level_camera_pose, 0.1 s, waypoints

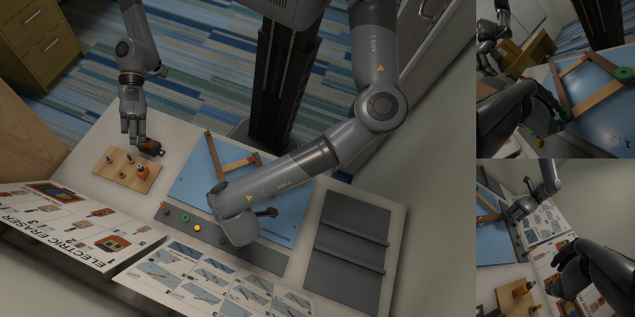R -264 709 449, -18 88 -44, 24 -39 -89, 30, tips 17 23 123, 26 70 124, 6 70 124, -13 40 67. L -17 814 273, -4 100 -1, 44 1 -90, 15, tips 17 -29 124, 25 -61 125, 6 -60 124, -13 -41 66. Base. Camera 1696, 2 88 47, 100 -3 0
R434677362482588456524461411030t500500500i500500500m500500500r500500500 L496704318496600499544501410015t500500500i500500500m500500500r500500500 B500500500

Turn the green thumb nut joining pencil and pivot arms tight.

R435677363482588456524461411031r500500499 L498704319500600500543500410012t500497499i500501500r500500501
